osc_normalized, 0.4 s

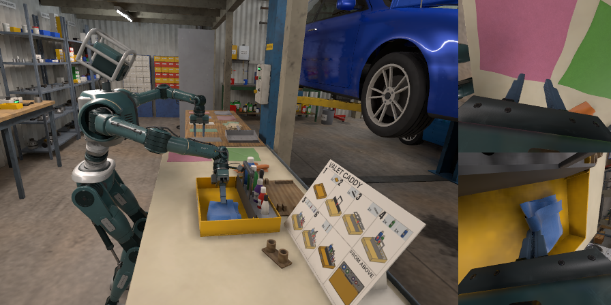R 539 -428 39, 0 -64 -77, -2 -77 64, 4. L 488 235 150, -1 -1 -100, 100 -2 -1, 40. Base. Camera 363 -1432 588, 18 93 -31, 98 -17 4

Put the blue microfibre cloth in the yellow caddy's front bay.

[-0.003, 0.004, -0.008, -0.007, 0.003, -0.001, 0.91, 0.000, 0.000, 0.000, 0.000, 0.000, 0.000, 0.26, 0.000, 0.000, 0.000]
